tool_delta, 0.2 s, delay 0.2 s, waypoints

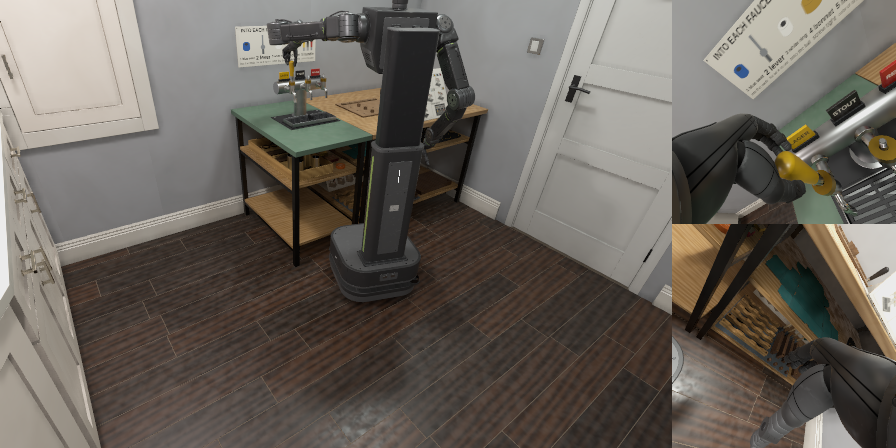R 522 855 1997, 20 98 -2, -40 10 91, 81, tips 13 -10 103, 18 89 104, 3 90 105, -11 90 102, -24 88 86. L -217 429 2218, 0 100 0, 68 0 -73, 38, tips 13 -14 105, 20 -65 106, 5 -64 105, -8 -34 55, -18 -33 50. Base. Camera 1515, 3 55 84, 100 -5 0

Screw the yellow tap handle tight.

R500500501499500501500t500500500i500500500m500500500r500500500l500500500 L499501502500500500501t500500500i500500500m500500500l500500499 B500500500
